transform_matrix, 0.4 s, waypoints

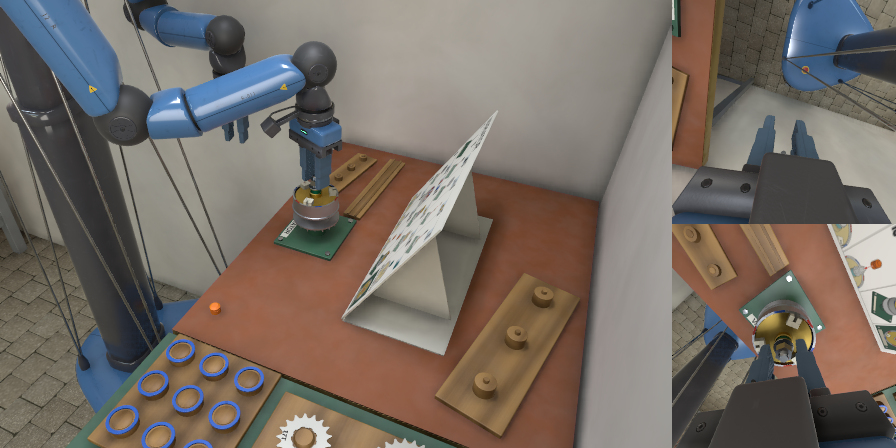R 455 5 139, 0 1 -100, 86 -51 -1, 30. L 216 144 115, 0 0 -100, -100 -4 0, 24. Base. Camera 752 -804 704, -24 75 -62, 95 31 1
right matrix: 0.507 0.862 -0.004 0.455 0.862 -0.507 0.006 0.005 0.003 -0.006 -1.000 0.139; gripper: 0.030
left matrix: 0.036 -0.999 -0.003 0.216 -0.999 -0.036 -0.002 0.144 0.002 0.003 -1.000 0.115; gripper: 0.024
base: 0.000 0.000 0.000

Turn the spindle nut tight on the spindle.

right matrix: -0.323 0.946 -0.001 0.455 0.946 0.323 0.005 0.005 0.005 0.001 -1.000 0.139
